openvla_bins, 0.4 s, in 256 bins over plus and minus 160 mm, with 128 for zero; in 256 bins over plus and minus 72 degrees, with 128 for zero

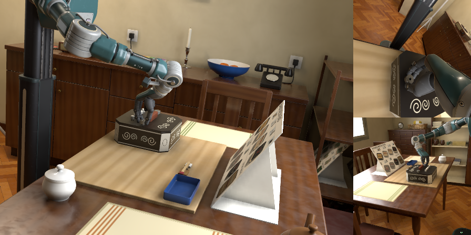R -125 9 1497, -12 95 28, -72 -28 64, 17, tips 15 28 124, 24 60 126, 6 58 125, -10 42 56, -22 42 51. Base. Camera 1321, 13 -95 -28

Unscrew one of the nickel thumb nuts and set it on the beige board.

127 128 128 138 58 108 10 127 113 132 130 139 131 129 135 131 128 127 128 128 128 128 128 128 128
